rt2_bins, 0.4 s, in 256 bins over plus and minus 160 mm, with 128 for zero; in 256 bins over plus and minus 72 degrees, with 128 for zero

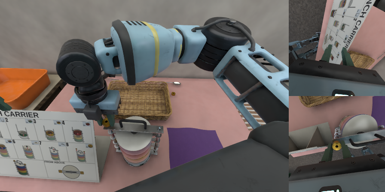R 385 30 1050, -1 0 -100, -36 -93 0, 27. L 439 279 1132, 0 0 -100, 97 -25 0, 32. Base. Head -18 46. Camera 161 -25 1370, 66 -22 -72, -31 -95 0

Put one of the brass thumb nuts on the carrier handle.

0 128 128 125 127 128 67 201 128 128 128 128 128 128 180 128 128 128 128 128
